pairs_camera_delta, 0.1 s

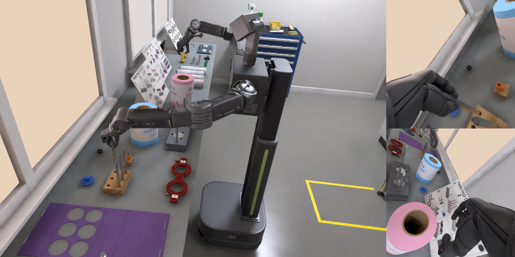R -67 -486 1837, -6 83 55, -78 31 -54, 20, tips 14 16 91, 14 61 91, 5 36 62, -9 33 56, -18 33 50. L -351 72 1224, -5 84 55, 85 33 -42, 5, tips 13 -29 104, 19 -45 105, 5 -47 105, -9 -35 48, -18 -35 44. Base. Camera 1735, 5 -84 -55

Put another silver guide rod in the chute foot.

R: position x=+0 y=+0 z=+0 rotation rx=+0.0 ry=-0.2 rz=+0.0 grip=+1 thumb thumb_x=+0 thumb_y=-1 thumb_z=+0 index index_x=+0 index_y=+0 index_z=+0 middle middle_x=+0 middle_y=+0 middle_z=-1 ring ring_x=+0 ring_y=+1 ring_z=-1 little little_x=+0 little_y=+0 little_z=+0 | L: position x=+23 y=-54 z=-1 rotation rx=-0.1 ry=+3.7 rz=+2.2 grip=-5 thumb thumb_x=+0 thumb_y=-9 thumb_z=-2 index index_x=+0 index_y=+3 index_z=-2 middle middle_x=+0 middle_y=+6 middle_z=-3 ring ring_x=+0 ring_y=+0 ring_z=+0 little little_x=+0 little_y=+0 little_z=+0 | base forward=+0 left=+0 turn_left=+0.0
